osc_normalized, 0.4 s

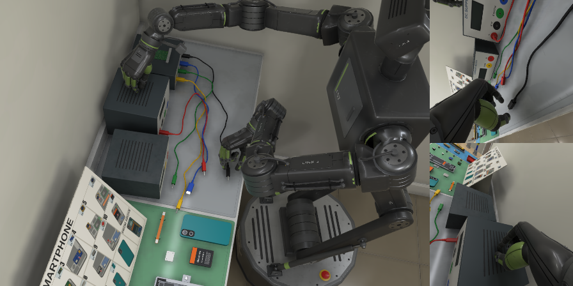R 655 -206 165, 4 4 -100, 68 73 6, 0, tips 15 37 124, 16 56 126, 7 44 74, -10 40 66, -21 39 60. L 364 6 37, 6 60 -80, -100 7 -2, 14, tips 15 -27 125, 15 -67 125, 7 -44 74, -10 -40 66, -21 -39 60. Base. Camera 562 751 1345, -10 -53 -84, -100 5 8

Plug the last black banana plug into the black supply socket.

[0.001, -0.003, -0.004, 0.000, 0.000, 0.000, 1.00, 0.003, 0.008, 0.007, 0.000, 0.000, 0.000, 0.000, 0.000, 0.000, 0.000, 0.000, 0.000, 0.000, 0.000, 0.000, 0.000, -0.021, -0.023, 0.001, -0.004, -0.111, 0.72, 0.000, 0.000, 0.000, 0.000, 0.000, 0.000, 0.000, 0.000, 0.000, 0.000, 0.000, 0.000, 0.000, 0.000, 0.000, 0.000, 0.000, 0.000]
